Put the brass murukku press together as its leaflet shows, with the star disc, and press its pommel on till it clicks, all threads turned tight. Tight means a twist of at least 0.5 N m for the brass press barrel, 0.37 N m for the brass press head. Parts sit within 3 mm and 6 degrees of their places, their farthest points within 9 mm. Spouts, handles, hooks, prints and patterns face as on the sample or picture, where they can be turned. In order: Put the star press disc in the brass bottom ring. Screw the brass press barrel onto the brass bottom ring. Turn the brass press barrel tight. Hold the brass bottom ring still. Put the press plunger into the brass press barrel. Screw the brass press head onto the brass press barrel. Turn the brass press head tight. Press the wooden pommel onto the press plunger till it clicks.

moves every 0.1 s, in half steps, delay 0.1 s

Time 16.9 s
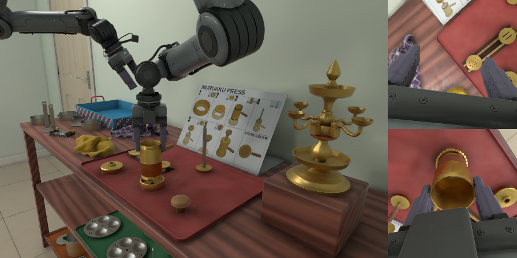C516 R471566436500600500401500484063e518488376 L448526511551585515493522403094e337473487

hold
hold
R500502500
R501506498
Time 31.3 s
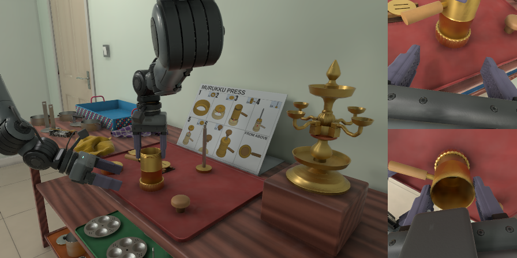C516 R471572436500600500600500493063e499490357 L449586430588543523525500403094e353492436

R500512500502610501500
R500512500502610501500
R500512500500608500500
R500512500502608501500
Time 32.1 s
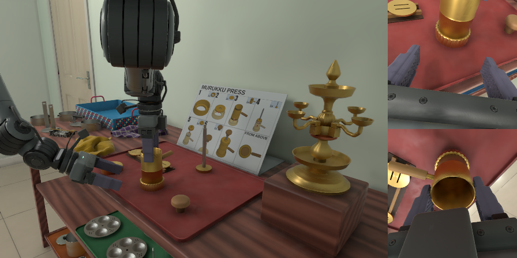C516 R471572436500600500484500401063e483490352 L449586430588542523525500403094e353492436

R498512496500610500500 L520504505
R498512496500610500500 L538506510
R498512496500608500500 L549508515
R499512495500594500500 L554508515e552510509
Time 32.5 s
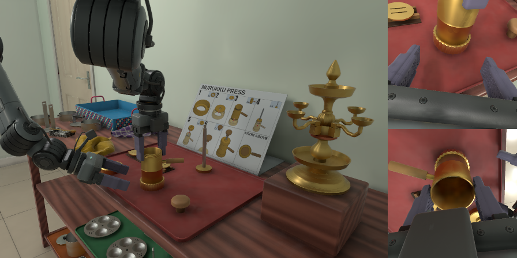C516 R471572437500600500417500444063e473490354 L456587432588542523525500403094e357493436

R498512496500576500500e441492514 L555508513e555510509
R498510496500554500500e458494513 L556510514
R500506496500536500500 L552512514500500500460
R499506497500522500500 L540512511500500500460
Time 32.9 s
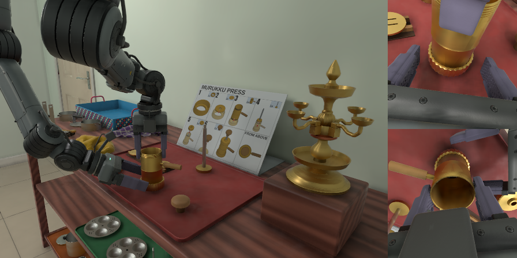C516 R471572436500600500400500491063e462489357 L468589435588542523525500403094e369495437

R498504496500512500500 L527508506500500500460
R498504496500504500500 L512504503
hold
L498500499500500500460
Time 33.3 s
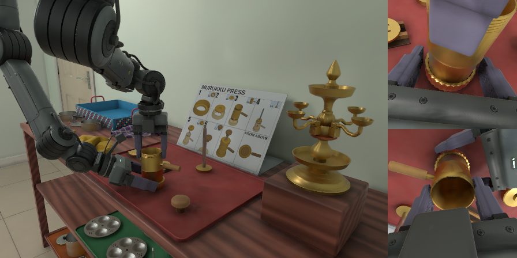C516 R472572436500600500400500498063e459489357 L473591437588542523525500403077e377495436

L499500497500500500460
L499500497500500500490
L499500497500500500490
L499500497500500500490
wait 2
R497504498500510500500
R497504498500520500500
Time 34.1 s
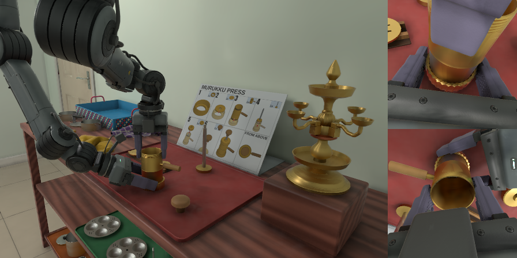C516 R472572436500600500400500498063e459489358 L473591437588542523525500403073e377495436

R497504498500526500500
R497504498500528500500
R497504498500528500500
R497504498500528500500
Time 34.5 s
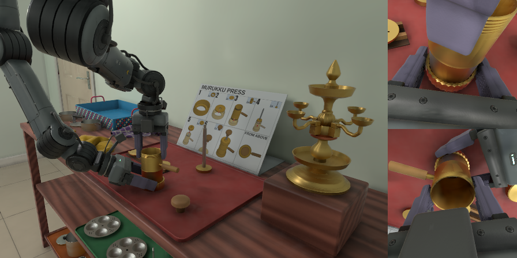C516 R471572436500600500400500510063e456488359 L473591437588542520522500403073e376495438

R498504499500524500500
hold
R497504498
hold
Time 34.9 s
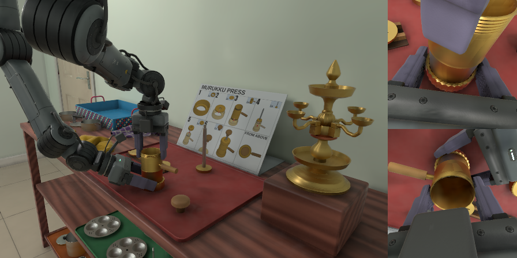C516 R472572436500600500401500517063e454488360 L473591436589542519521500402073e376496439

R497504498500514500515
hold
hold
hold
hold
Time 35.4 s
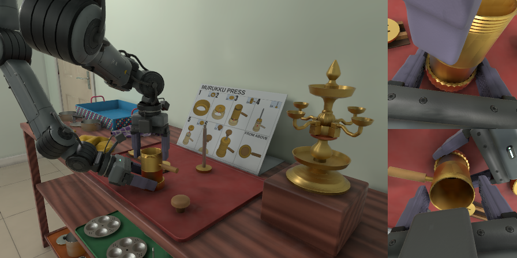C516 R471572436500600500402500520078e454488360 L473591437588542523525500403073e376496437

hold
hold
hold
R500486500
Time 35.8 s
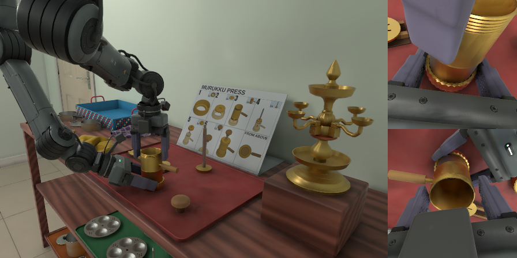C516 R471572436500600500403500523078e453487360 L473591437588542523526500403073e377495436

R502472501500498500500e532510493
R512462507501484498500e559516490
R520458509504468498460e577518491
R524464511505452496460e577514487
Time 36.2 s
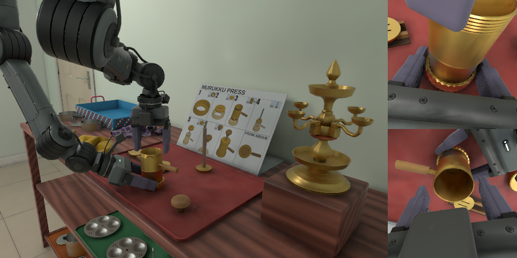C516 R473566437501600501401501514078e460489359 L473591437588542523525500403073e377495436

R524476511506438494460e567506481
R524482514507432492500
R526484515507432492500
R528486516506432490464
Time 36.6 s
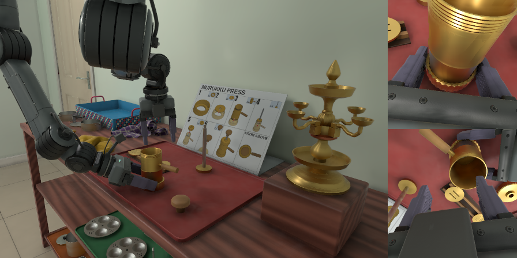C516 R478560440504600507405506468064e475491355 L473591437588542523525500403073e377495436

R528488516504432489500
R528488516504434489500
R528488516505434487500
R529492514504434486500
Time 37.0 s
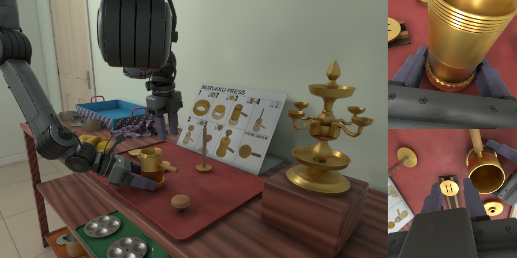C516 R484558443508599513435515426035e482490351 L473591437588542523525500403073e377495436

R530490515502434485500
R529490514501434482500e539492488
R530490515501434482500e544492488
R529490517501434482500e540492491
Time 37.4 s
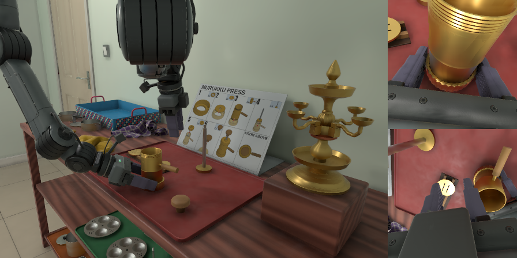C516 R490556447512597520482522404035e489488349 L473591437588542523525500403073e377495436

R529490517500434479500e540492495
R529490514500436479500e545490498
R528490516499436478500e548488500
R530490515498436476500e554486503
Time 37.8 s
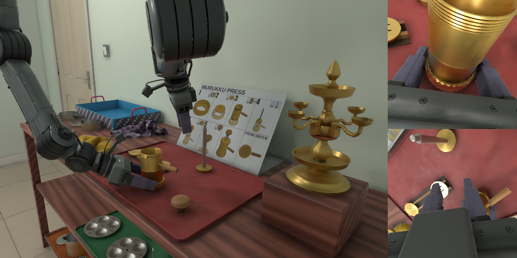C516 R497553450515595527534520408035e499486347 L473591437588542523525500403073e377495436

R529490517498436476500e559484506
R528490516498438476500
R527490513495442476500
R520494509497456482500
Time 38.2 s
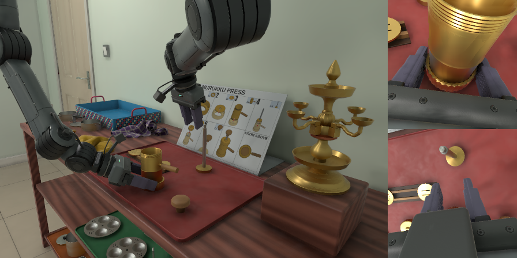C516 R503551454519592533576508435035e513483349 L473591437588542523526500403073e377495436

R514496508498472487500
R505498503500486493500
hold
R501500498
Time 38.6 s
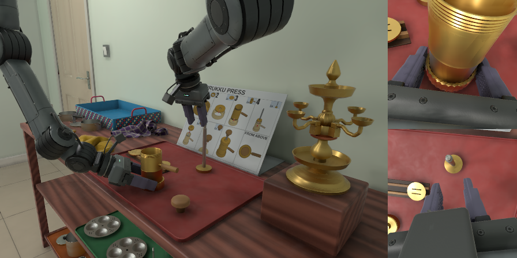C516 R506550455520591536587500451035e520480351 L473591437588542523526500403073e377495436

hold
R502502501
R505510507
R511520518
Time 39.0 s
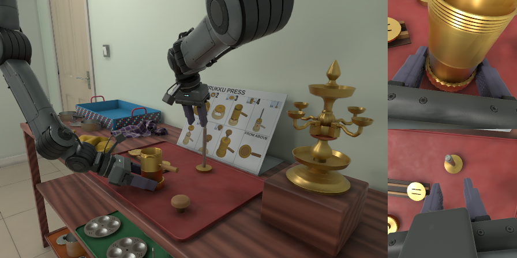C516 R506551456520591536587500450035e520480351 L473591437588542523526500403073e377495436

R518532529
R523540536
R525542537
R520536533500500500473
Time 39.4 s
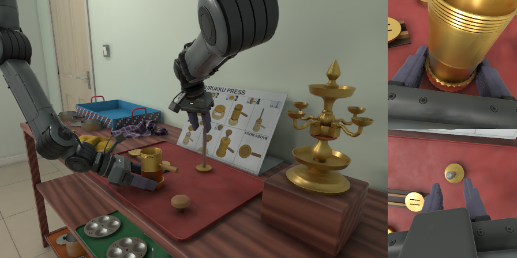C516 R510558462521591536587500450035e518484356 L473591437588542523526500403073e377495436

R514524524
R508514514
R504506505
R503502499
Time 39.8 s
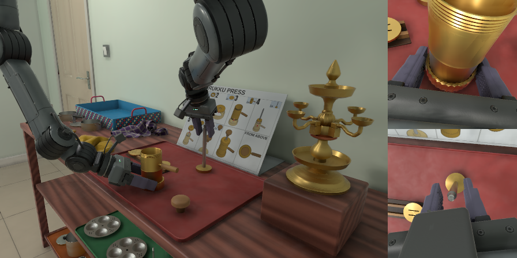C516 R513563467521591536587500450032e516486362 L473591437588542523526500403073e377495436

hold
R501502498
hold
hold
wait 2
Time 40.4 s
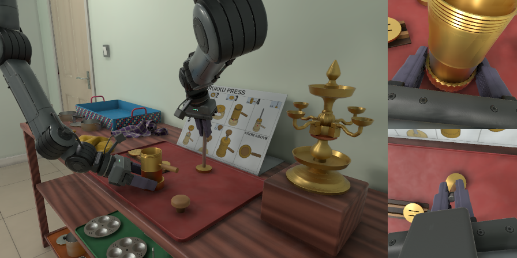C516 R513563467520591536587500450012e516486362 L473591437588542523526500403073e377495436

R501488498
R499470497
R493442496500496500500
R484422488500492500500e496494475
R467418474500488500500e497490466
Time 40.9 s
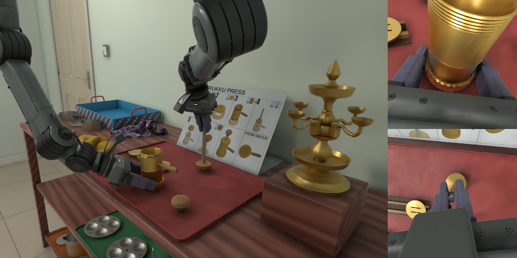C516 R512557466520591535587500451012e515486360 L473591437588542523526500403073e377495436

R448426463500484500500e499486458
R435438453500482500500e512478459
R428448449502482501500
R426452448502482501500
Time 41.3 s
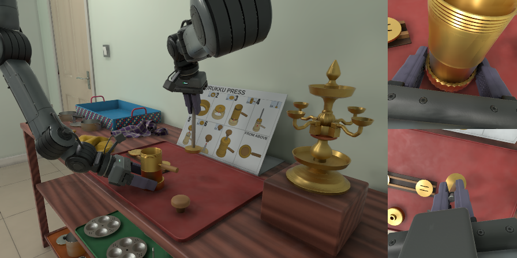C516 R501541459516592537592500461012e516483352 L473591437588542523526500403073e377495436

R425454450500482500500
R439462458500486500500
R455472467500490500500
R460476470500490500500
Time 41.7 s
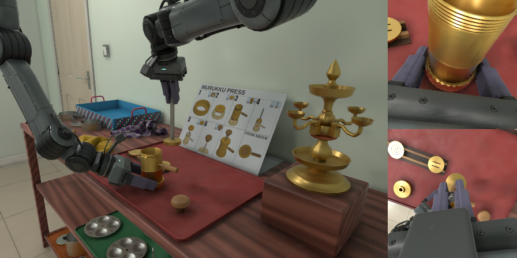C516 R486531448511592539596500473012e531473352 L473591437588542523526500403073e377495436

R460480473502492501500
R467492474502492501500
R469500478501492498500
R467504477501494498500
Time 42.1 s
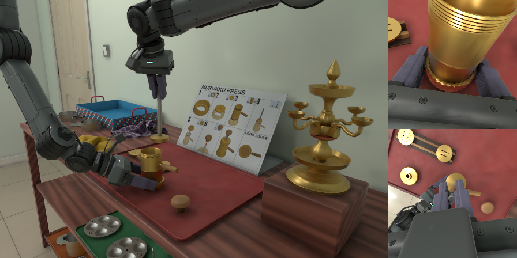C516 R477527442507591540598501480012e548464371 L473591437588542523526500403073e377495436

R474508481501494498500e516474597
R487518486500494500500
R494524494500496500500
R502514501
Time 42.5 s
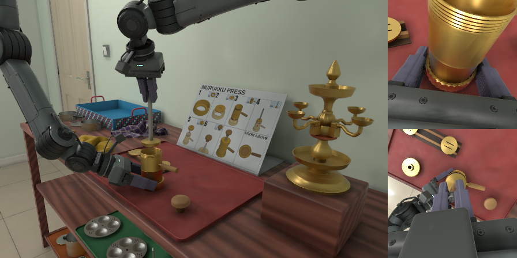C516 R472530437506591540599500484012e553457393 L473591437588542523526500403073e377495436

R500504500
hold
hold
R500504500
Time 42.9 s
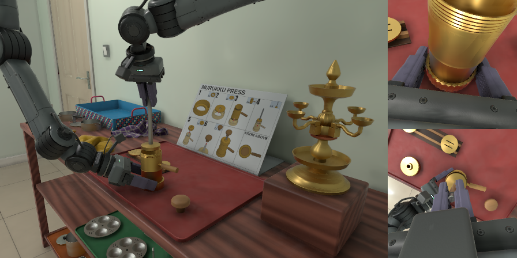C516 R472532438506591541599500485012e553455398 L473591437588542523526500403073e377495436

R500510500
R502510501
R501512498
R501512498
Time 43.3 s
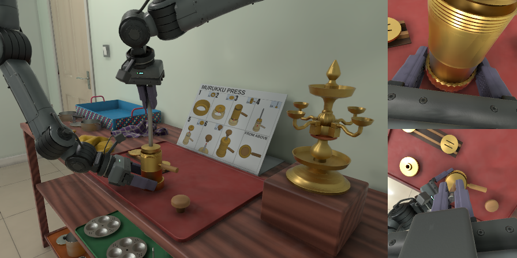C516 R472534438506591541599500485012e553454402 L473591437588542523526500403073e377495436

R501516498
R501530498
R500544500
R503552499
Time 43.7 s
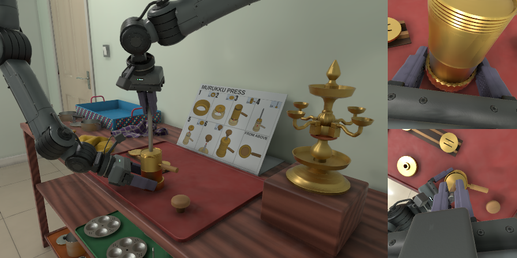C516 R471539438506591541599500485012e551452411 L473591437588542523526500403073e377495436

R502558497
R501558498
R500556496
R502546497
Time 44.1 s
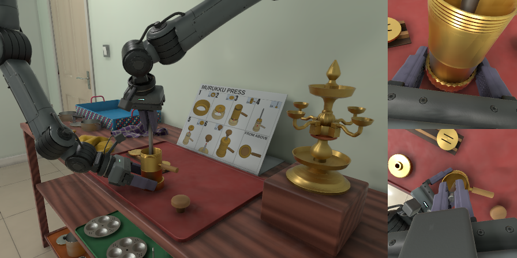C516 R471552438506591541599500485012e545453421 L473591437588542523526500403073e377495436

R501532498
R501518498
R501512498500500500518
Re502506489
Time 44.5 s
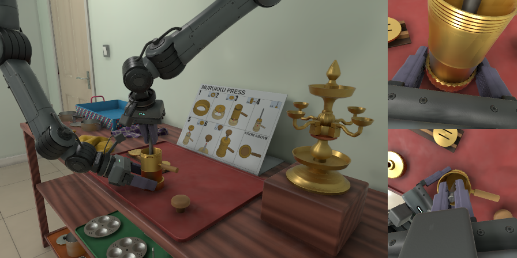C516 R472560438506591541599500485012e541457423 L473591437588542523526500403073e377495436

R500502500
hold
hold
hold
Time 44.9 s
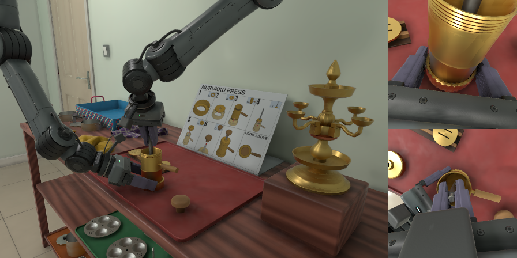C516 R471561438506591541599500485019e541458422 L473591437588542523526500403073e377495436

hold
hold
R503486499
R503468499
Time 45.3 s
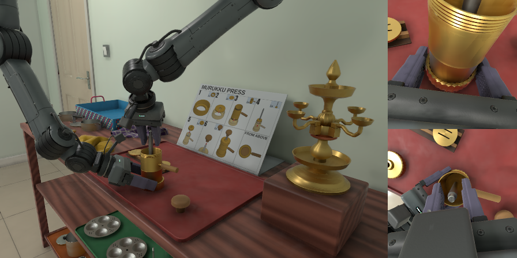C516 R471561438506591541599500485030e541458422 L473591437588542523526500403073e377495436

R503442499498496499500
R496424500498490496500
R491438504494484494500e528506440
R483464509492480493500e512532428
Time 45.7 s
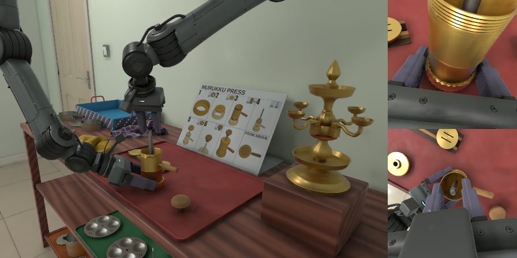C516 R471549438506591540599499488030e547454417 L473591437588542523526500403073e377495436

R482476511495480493500e498548420
R483478509495480493500e484558412
R482476511493478492500e466570407
R482478515494476490540e442576404
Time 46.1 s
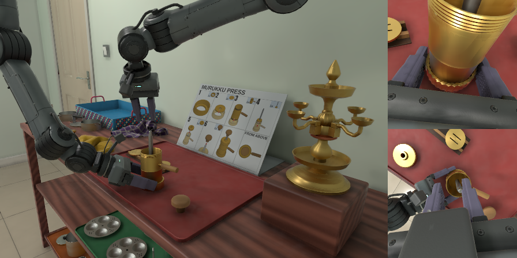C516 R467543440505593536600494504030e547464399 L473591437588542523526500403073e377496436

R470494524493470489540e413586419
R455510534491462488540e386590446
R447518539489458487540e373582473
R436524544486448485540e363570502
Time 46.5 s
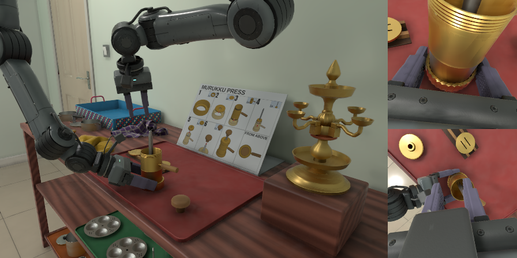C516 R460541445504595531595487528040e528482381 L473591437588542523526500403073e377495436

R424530551484438484537e364552535
R420536555483434486500e387532559
R423540553485434487500e418514575
R434556543485434489500e461496595
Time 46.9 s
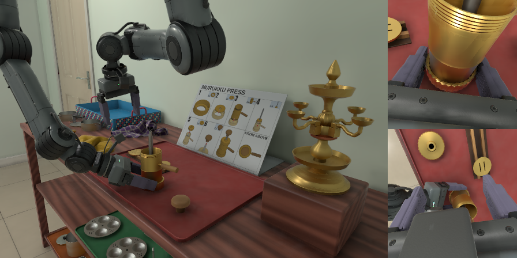C516 R444548456503598521571483568092e500494387 L473591437588542523526500403073e377495436

R447574532484432491500e494480614
R469590517485432494500e514468612
R488600505484432495500
R502600497485436498500
